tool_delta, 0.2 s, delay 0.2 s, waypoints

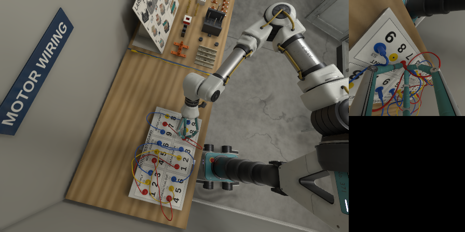R 147 775 90, 1 80 -60, 1 -60 -80, 11, tips 0 -20 200, 7 3 197, -8 3 197. Base. Camera 847, 11 96 24, 99 -12 0

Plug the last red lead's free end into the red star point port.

R500501500500500500493t500502500i498503499m502501500 B500500500
